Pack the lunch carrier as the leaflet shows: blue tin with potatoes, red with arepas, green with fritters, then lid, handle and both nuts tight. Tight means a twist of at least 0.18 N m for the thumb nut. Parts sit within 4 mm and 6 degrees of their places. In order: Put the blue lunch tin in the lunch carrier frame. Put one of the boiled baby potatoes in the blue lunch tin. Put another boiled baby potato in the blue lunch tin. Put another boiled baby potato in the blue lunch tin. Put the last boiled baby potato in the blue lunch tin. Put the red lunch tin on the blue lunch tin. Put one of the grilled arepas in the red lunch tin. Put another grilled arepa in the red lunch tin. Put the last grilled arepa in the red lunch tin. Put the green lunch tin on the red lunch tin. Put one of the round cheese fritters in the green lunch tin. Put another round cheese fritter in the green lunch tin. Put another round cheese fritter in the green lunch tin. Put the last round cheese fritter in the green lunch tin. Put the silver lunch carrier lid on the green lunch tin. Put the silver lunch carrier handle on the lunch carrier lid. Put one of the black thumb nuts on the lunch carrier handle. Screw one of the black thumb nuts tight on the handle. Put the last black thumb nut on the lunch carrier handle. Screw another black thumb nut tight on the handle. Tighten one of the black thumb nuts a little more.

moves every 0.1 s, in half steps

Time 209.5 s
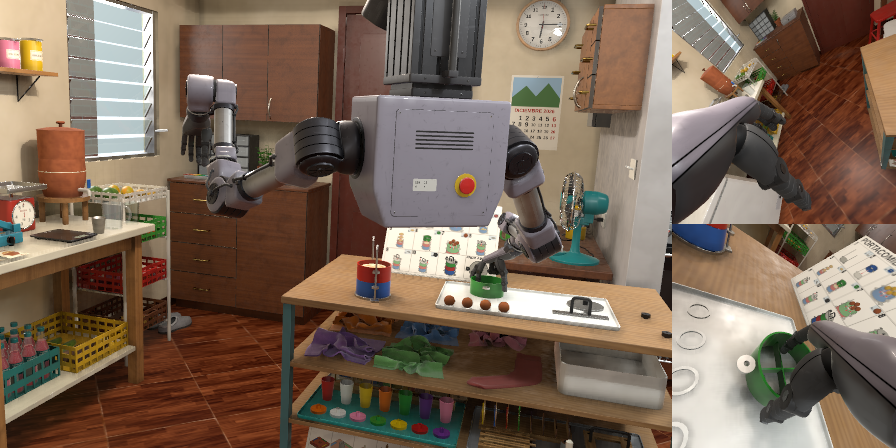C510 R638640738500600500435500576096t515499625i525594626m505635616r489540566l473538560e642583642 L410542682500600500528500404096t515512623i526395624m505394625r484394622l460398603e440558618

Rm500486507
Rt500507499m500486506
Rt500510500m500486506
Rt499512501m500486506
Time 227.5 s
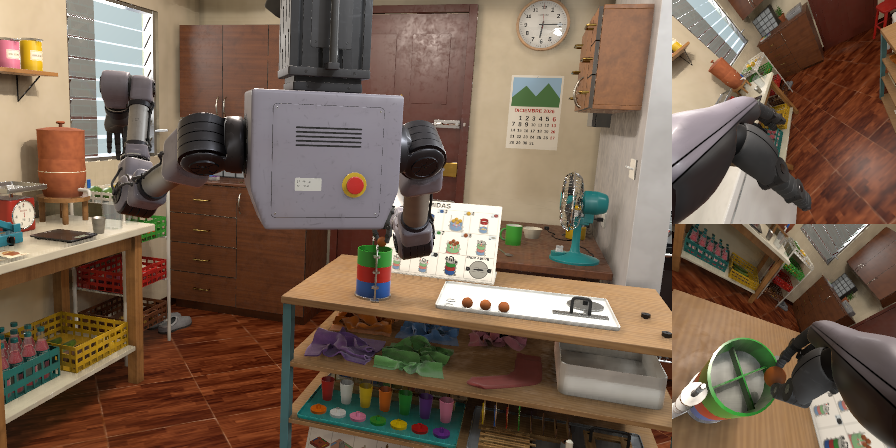C510 R545603733507599513438494578011t515528624i522564625m505544567r488541559l473538554e557584634 L360542670500600500523500403096t515512623i526395624m505394625r484394622l460398603e388558605

hold
hold
hold
R500524500
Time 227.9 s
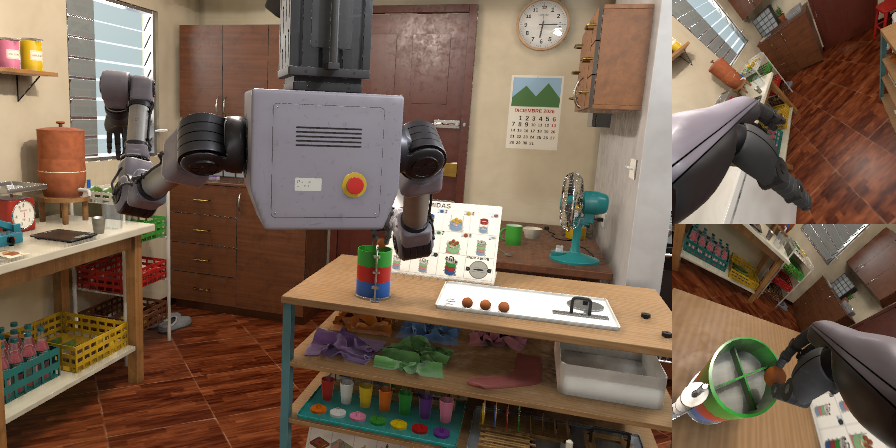C510 R544604733507599513438494578011t515528624i522563625m505544567r488541559l473538554e557584633 L360542670500600500523500403096t515512623i526395624m505394625r484394622l460398603e388558605

R498546499
R498552499
R500538500
R500522500
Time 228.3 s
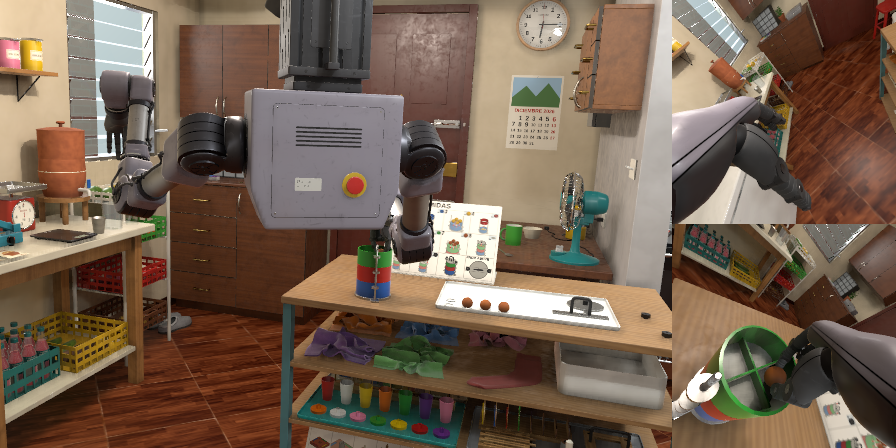C510 R544614733507599513438494578011t515528624i522563625m505544567r488541559l473538554e556586631 L360542670500600500523500403096t515512623i526395624m505394625r484394622l460398603e388558605

hold
hold
hold
Rt501503499i500497499
Rt501500500i500499500
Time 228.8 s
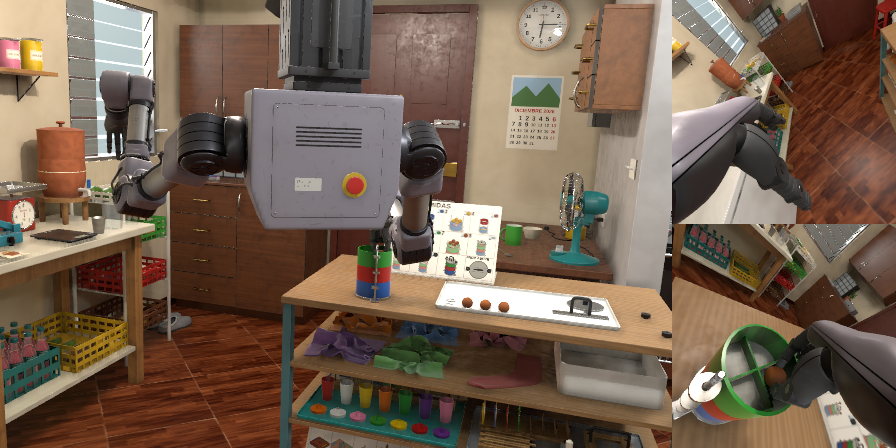C510 R544614733507599513438494578011t515527624i522564625m505544567r488541559l473538554e556586631 L360542670500600500523500403096t515512623i526395624m505394625r484394622l460398603e388558605

Rt500499500i500501500
Ri500501500
Rt500499500i500501500
Rt500499500i500501500
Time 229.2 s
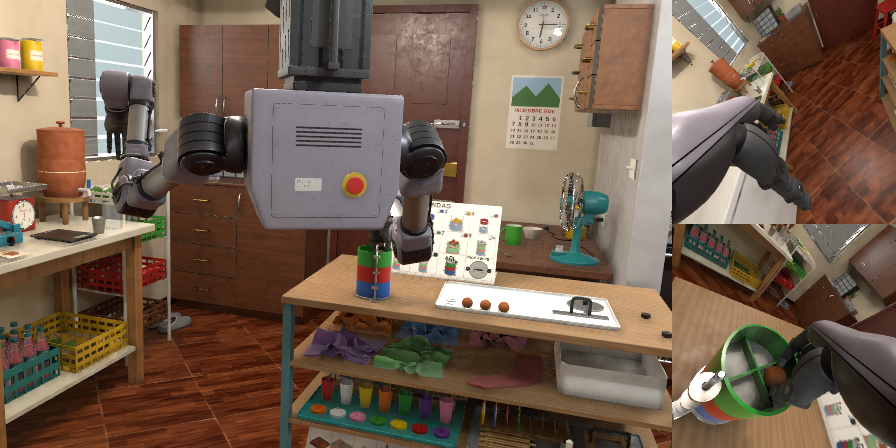C510 R544614733507599513438494578013t515526625i522565626m505544567r488541559l473538554e556586631 L360542670500600500523500403096t515512623i526395624m505394625r484394622l460398603e388558605

Rt500496500i501504500
Rm500500503r500499502l500500502
Ri500504500m500500505r500499504l500499503
Rl500499503
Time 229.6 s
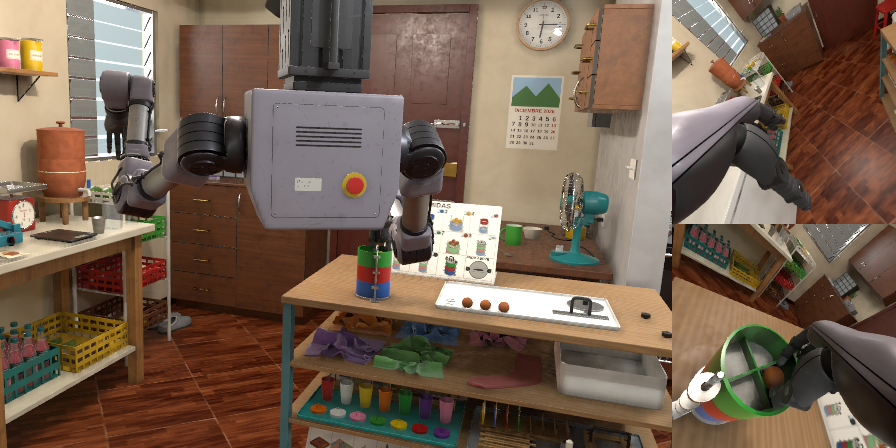C510 R544614733507599513438494578018t515523624i523570626m505543570r489540562l473538556e556586631 L360542670500600500523500403096t515512623i526395624m505394625r484394622l460398603e388558605

R500488500
R500464500r500500501
R508440498m500500501r500500501l500500501
R523426491498502503500m500500502r500500502
